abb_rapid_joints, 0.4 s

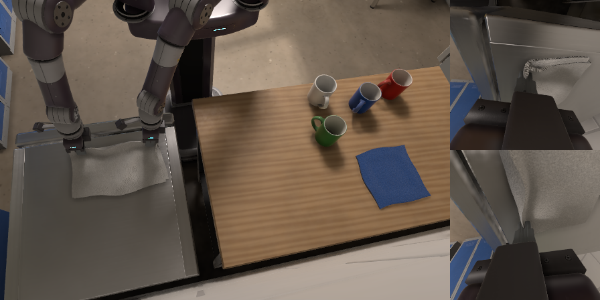R joints 34 52 18 92 -24 11 -101, 413 -444 32, 7 -14 -99, 100 1 7, 2. L joints -47 65 13 64 8 26 126, 421 -219 33, 9 -18 -98, 99 -6 10, 3. Torso joints 808. Camera 875 -119 987, -37 14 -92, 20 98 7
T_ROB_R: MoveAbsJ [33.7,51.7,18.1,92.4,-23.5,10.5,-101.0], vmax, fine, tool0;
T_ROB_R: g_MoveTo 2.4;
T_ROB_L: MoveAbsJ [-47.0,65.0,13.2,64.3,7.8,26.4,126.3], vmax, fine, tool0;
T_ROB_L: g_MoveTo 2.9;
Set_torso [807.9];

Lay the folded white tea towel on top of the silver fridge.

T_ROB_R: MoveAbsJ [33.9,51.6,19.5,91.8,-26.5,10.4,-98.2], vmax, fine, tool0;
T_ROB_R: g_MoveTo 0.0;
T_ROB_L: MoveAbsJ [-47.3,65.2,13.7,64.6,9.0,25.7,125.6], vmax, fine, tool0;
T_ROB_L: g_MoveTo 5.1;
